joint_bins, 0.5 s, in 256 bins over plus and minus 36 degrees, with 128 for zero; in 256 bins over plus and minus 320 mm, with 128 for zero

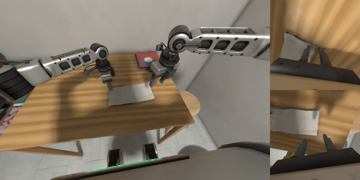R joints 93 51 -96 118 -91 78 47, 400 -159 117, 7 12 -99, 34 -94 -9, 54. L joints 75 22 -86 76 83 -89 -25, 484 90 30, -12 -1 -99, 98 19 -12, 32. Torso joints 340. Base. Head -8 52. Camera 114 -10 446, 61 -9 -79, -14 -99 0

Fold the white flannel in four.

128 128 128 128 128 128 128 125 130 129 126 128 110 140 129 74 128 128 128 128 128 128
